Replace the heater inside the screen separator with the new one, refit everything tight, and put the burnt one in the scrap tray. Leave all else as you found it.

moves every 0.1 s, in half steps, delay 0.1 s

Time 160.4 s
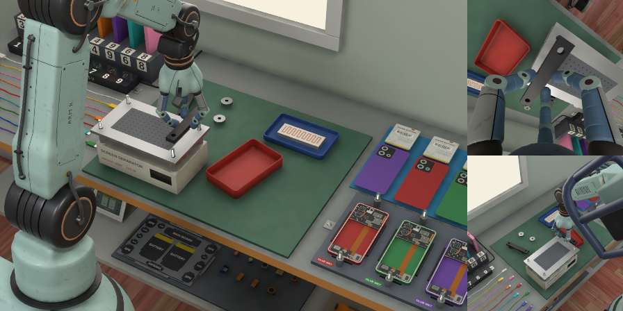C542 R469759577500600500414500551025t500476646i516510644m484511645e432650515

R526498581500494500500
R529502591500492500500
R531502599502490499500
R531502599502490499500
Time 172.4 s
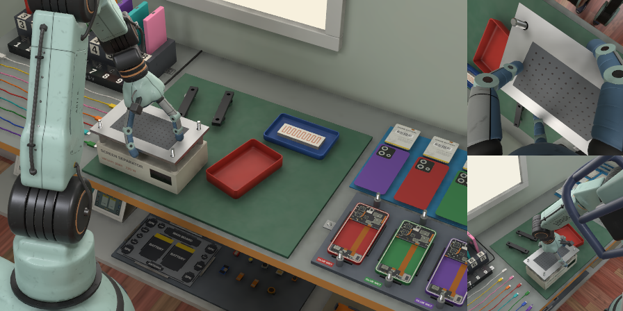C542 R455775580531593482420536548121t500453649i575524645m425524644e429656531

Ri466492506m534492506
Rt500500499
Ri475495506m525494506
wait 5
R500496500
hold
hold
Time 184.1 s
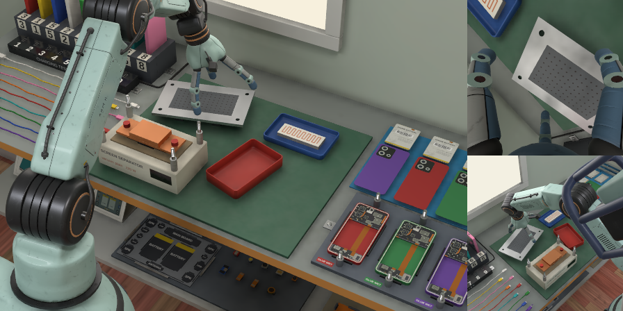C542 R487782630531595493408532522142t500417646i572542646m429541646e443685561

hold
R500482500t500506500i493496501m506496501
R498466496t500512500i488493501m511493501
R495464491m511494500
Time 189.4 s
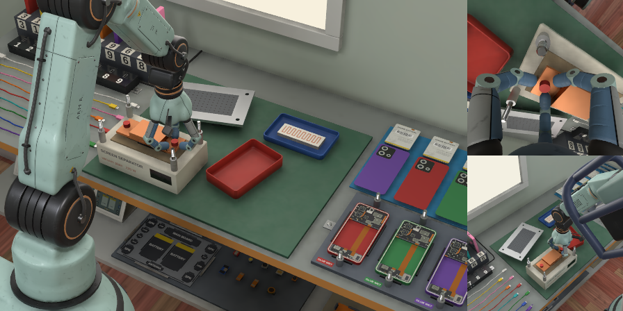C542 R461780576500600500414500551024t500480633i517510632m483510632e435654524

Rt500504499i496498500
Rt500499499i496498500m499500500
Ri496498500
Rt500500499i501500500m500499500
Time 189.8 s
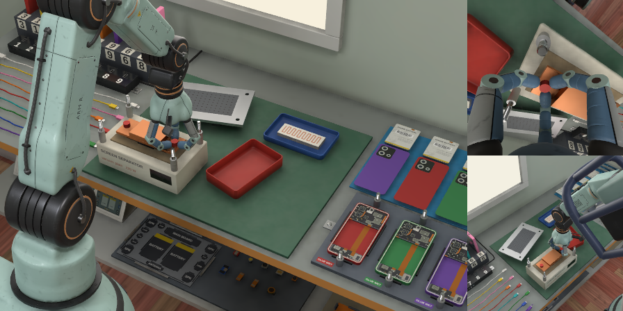C542 R461780576501600500414500551017t500482632i512507632m484509632e435654524

Rt500507497i493496495m508495495
R500502500t500513493i486492489m516491489
Rt500516489i481489483m520489483
Rm518490486
R498498501i482489485
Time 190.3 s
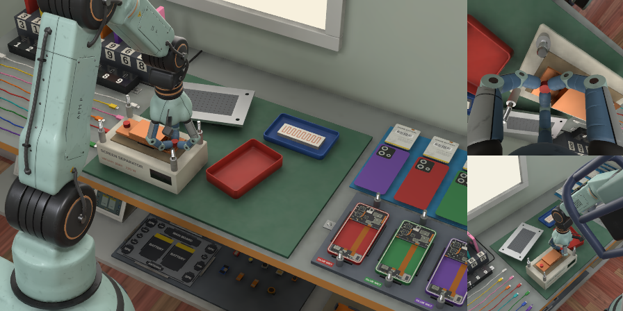C542 R462780576501600500414501551013t500484632i511507631m488507630e435654524

R498496501m517490486
R500494500501500502500t500515489i482489484
R500484500
R500468500
R500462500t500512491m518491484
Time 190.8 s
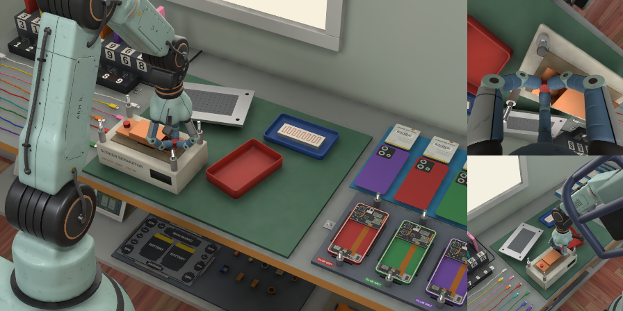C542 R461778576500600500414500551010t500486631i511506631m488506631e434653522

hold
hold
hold
R500500500
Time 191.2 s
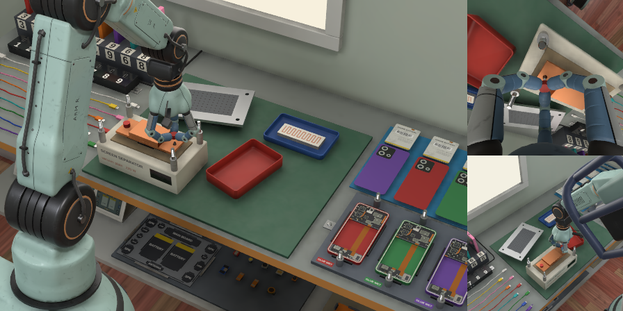C542 R461775576500600500414500551010t500486631i511506631m488506631e434652521

R500496500t500511493i484491486m517492487
R500482500t500508495i487493490m513494490
R501468502t500506496i489495492m511496492
R502456508t500505497i491496493m509497494
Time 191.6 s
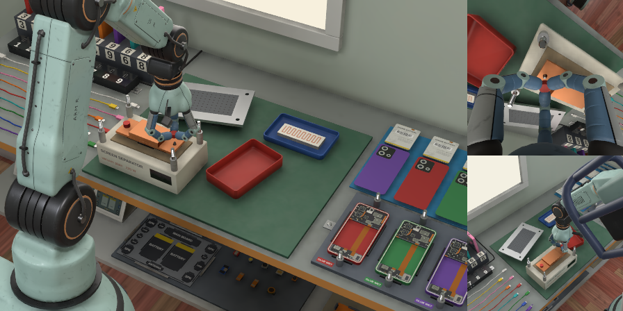C542 R461772576500600500414500551010t500486631i511506631m488506631e432651518

R508452519t500504498i493497495m508497495
R518466545t500503498m507497495
R526486568t500502499i494498496m506498496
R534494591m505498496
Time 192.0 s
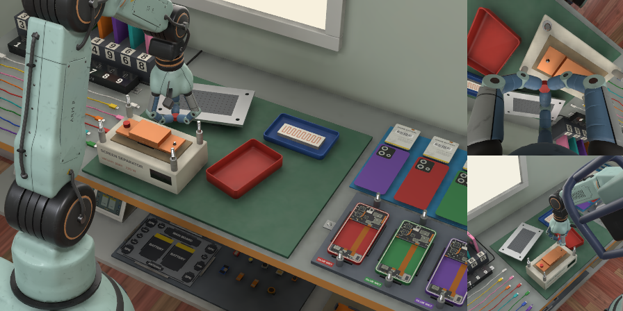C542 R464763583500600500414500551011t500486631i511506631m488507631e434652522

R538494602t500502499m505498497
R539498609i495498496
R538506607
R539524604t500502499i495498497m505498497
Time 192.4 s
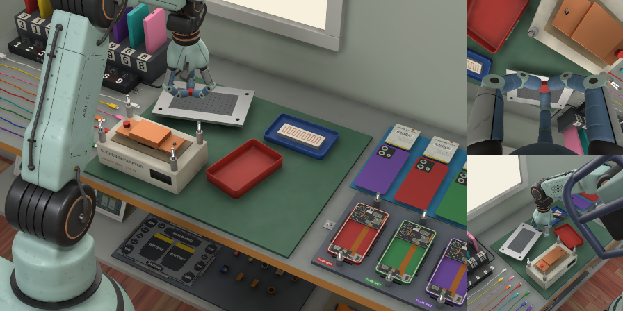C542 R472763606500600499414500551012t500486631i511506631m488507631e441663539

R537544596
R533558585
R526566572
R526568568i495499497
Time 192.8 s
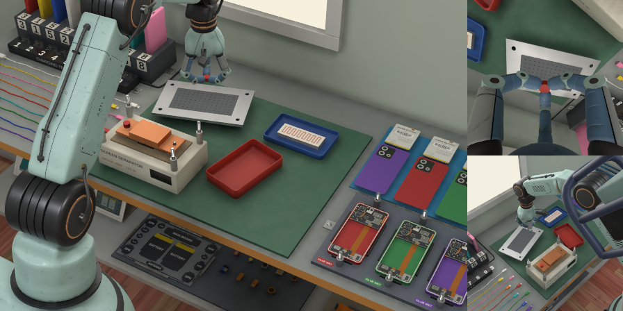C542 R480772626500600499414500551012t500485631i511506631m488507631e448680555

R524568564
R519562551
R514556538m504499497
R507548521
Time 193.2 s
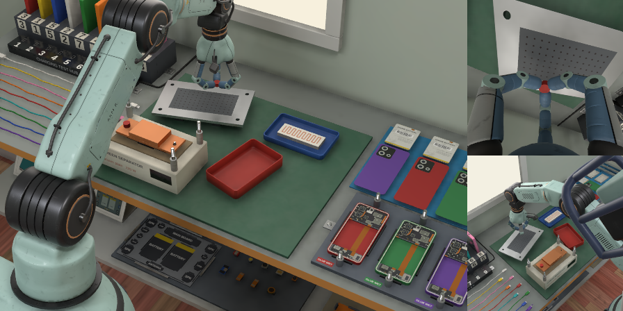C542 R485786639500600499414500551012t500485631i511507631m488507631e452697565

R502538508
R500522500
hold
Rt500501499
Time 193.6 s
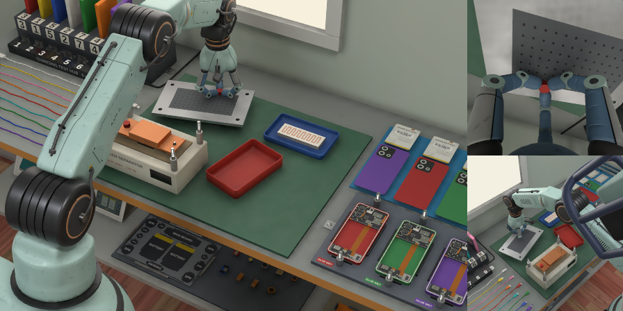C542 R485793641500600500414500551012t500486631i511507631m487508631e452700567

hold
Ri497499498m504499498
Rt500501500i499500500m501500500
Rt500499500i501501500m499501500
Rt500497500i503502500m497502500
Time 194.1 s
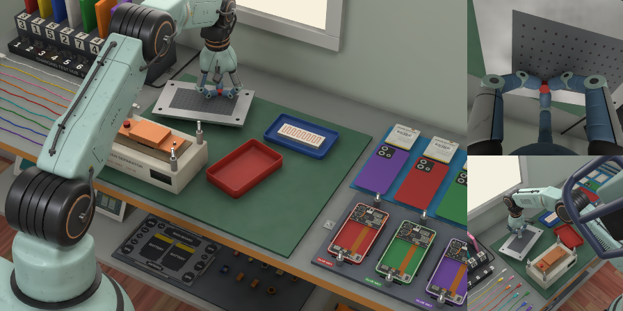C542 R485793641500600500414500551013t500485631i511507631m487508631e452700567

Rt500495500i504502500m496502500
Rt500494501i507504501m494503501
Ri505503501m496502501
Rt500497501i504502501m498501501
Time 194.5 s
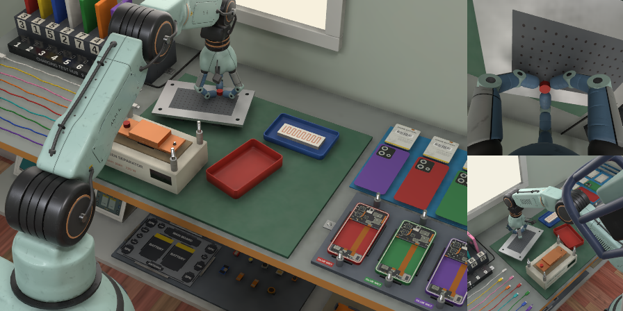C542 R485793641500600500414500551023t500480631i516510631m482510631e452700567

R500498500t500498501i503501501
R500484500t500498501i503501501
R495466496500502500500t500499501i501500501
R479448482500504500500
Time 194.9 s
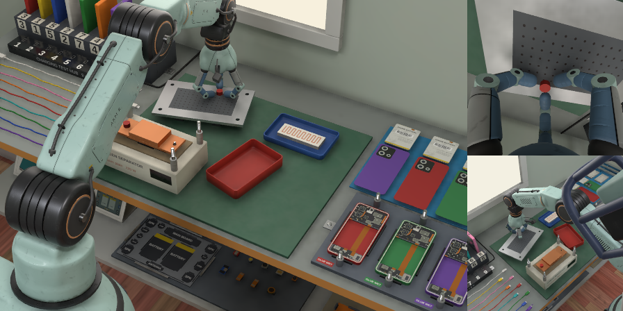C542 R485790641500600500414500551028t500478633i519511632m481511632e452698566

R464434467500510500500t500501500
R450424454500520500500
R440422444498530501500
R432424439498544501500
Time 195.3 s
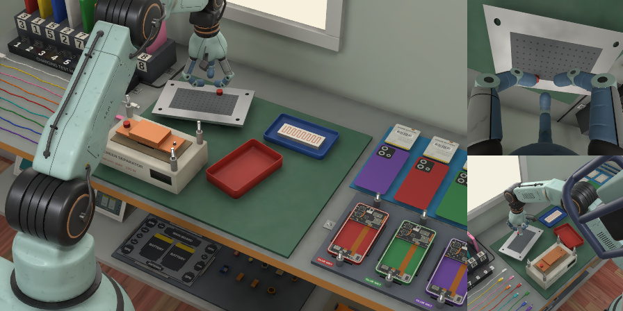C542 R476776632500600501420500561028t500478633i519511633m481511632e445679556

R430430438498554501500
R424448432499564503500
R418468426499570503500
R414486422499568503500
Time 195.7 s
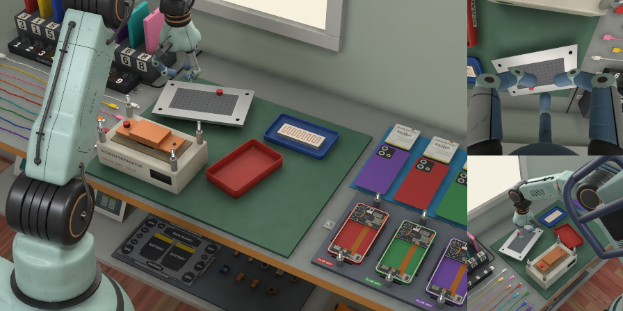C542 R460763618500600501453499588028t500478633i519511633m481511632e436663541

R414500422498560501500
R416506425498546501500
R420508430499536503500
R435514440499524503500
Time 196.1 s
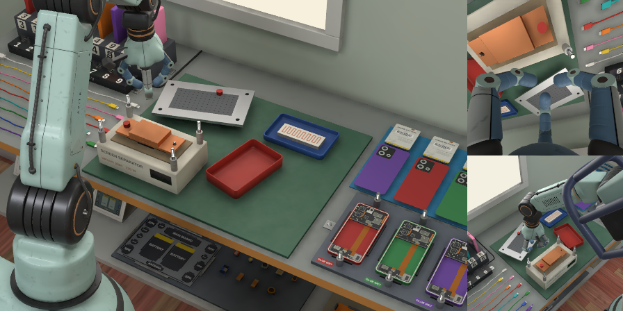C542 R442763601501600501492499600028t500478633i519511633m481511632e428654527

R454520457498514501500
R474530478
R490534494
R497524499
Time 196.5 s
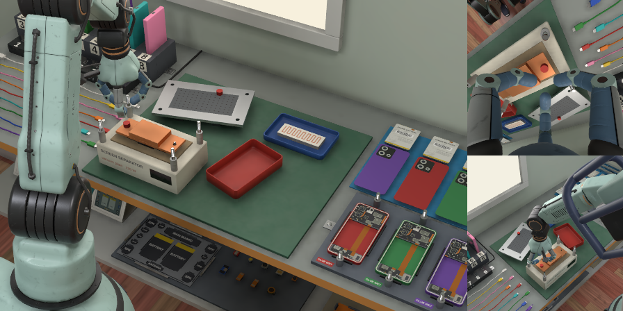C542 R433768593501600500502500600028t500478633i519511633m481511632e427653526

hold
hold
hold
R502514499
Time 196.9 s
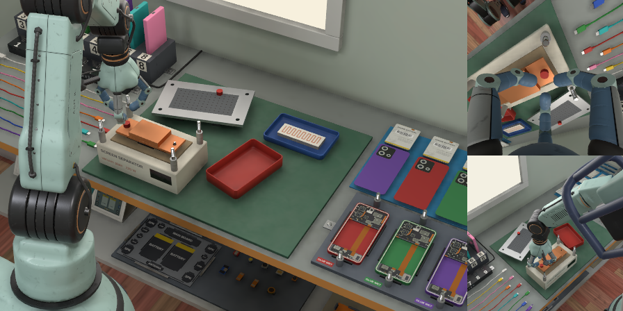C542 R433770593500600500501500600028t500478633i519511633m481511632e427653526

R502526499
R503534501
R501534502
R500532500
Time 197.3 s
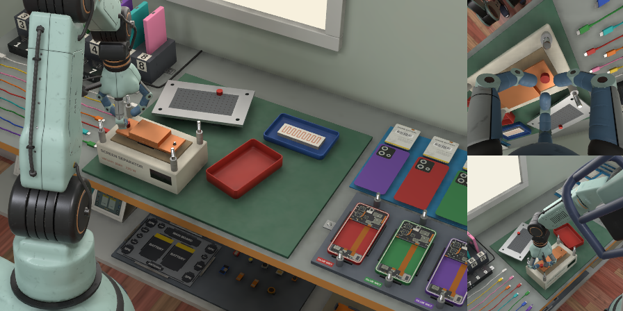C542 R433776593500600500501500600028t500478633i519511633m481511632e428655530

R500524500
R502514499
hold
Rt500499501
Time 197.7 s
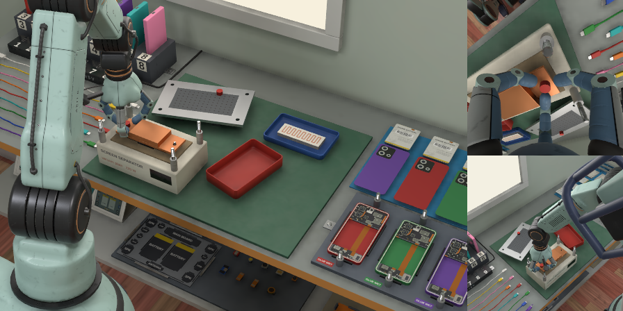C542 R434780593500600500501500600027t500479632i519511633m481511632e428656532

Rm499500501
Rt500503501i495497500m503498501
hold
Rt500504501m504498501
Rt500503501i495497500m504497501
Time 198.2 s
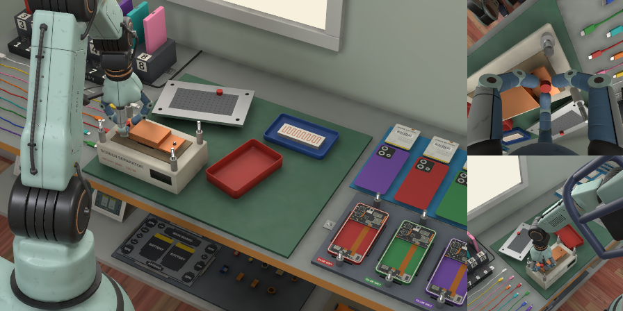C542 R434780593500600500501500600020t500482632i516509633m484509632e428656532

Rt500503500i499500499m504497500
Rt500503500m504497500
Rt500504500m504497500
Rt500501500m499500500
Rt500504497i491494494m507496495
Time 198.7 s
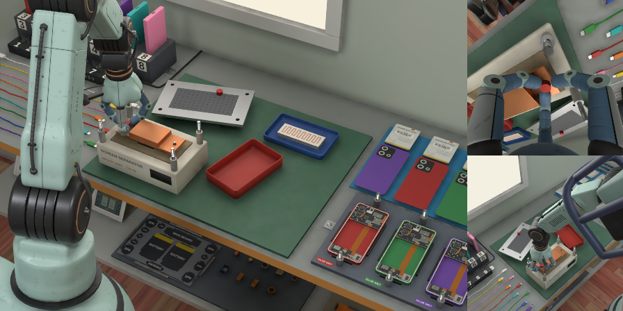C542 R434780593501600500501500600015t500486632i516509633m488507633e428656532

Rt500509493i483490487m514491488
Rt500514489i478487481m520488482
R499500498t500513491i479488483m519489484
R499496498
R500494500
R500490500m519489483
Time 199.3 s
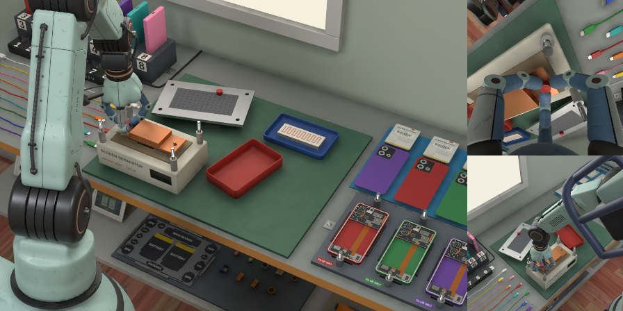C542 R434780593500600500501500600012t500487631i514508633m489507632e428656532

R499476498500500500500t500513490
R499462498
R499468498i483490484m519489482
R500486500i482490483
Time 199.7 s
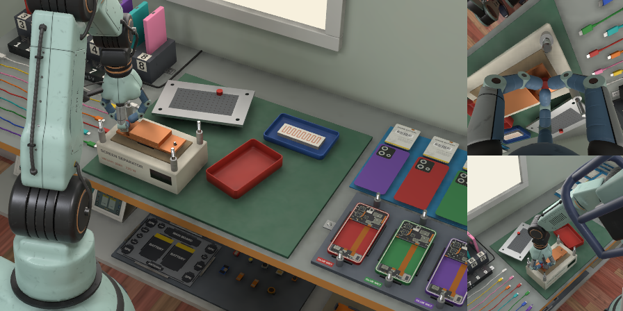C542 R434775593500600500501500600010t500487632i511507632m489507632e428654529

hold
hold
R500486500t500511491i484491485m517490484
R500468500t500509493i487493489m514492488
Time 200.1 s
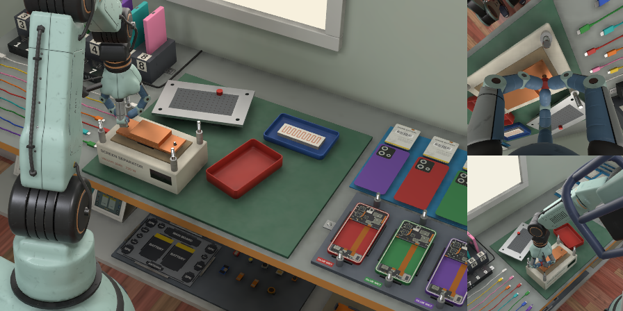C542 R434774593500600500501500600010t500487632i511507632m489507632e427654528

R503454505t500507495i490494491m512493491
R509452513t500505496i491495493m510494493
R524466530t500504497i493496494m508495494
R537484551i494497495
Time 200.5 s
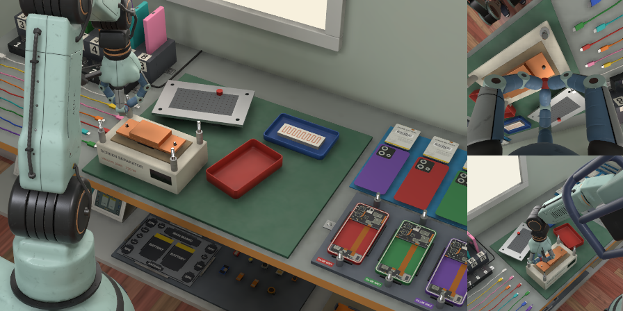C542 R435765595500600500501500600010t500487632i512506632m489506632e427653526

R552494570t500503497m506497495
R561496583i495498496
R565496585t500503498m505497496
R564500588i496498497
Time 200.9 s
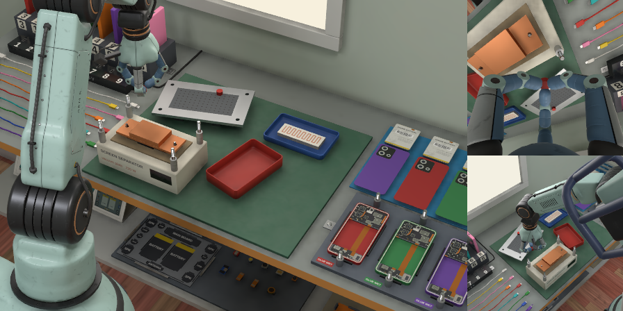C542 R447763611500600500501500600010t500486631i512506631m489506632e432661539

R562516584t500502499
R560534581i496499497
R554552573
R545564562
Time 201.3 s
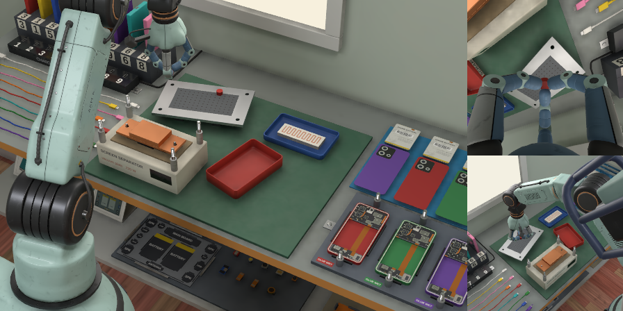C542 R460767630499600499501501600010t500486631i512506631m489506632e439675555

R540568556m504498497
R537568551
R529564541
R520556528
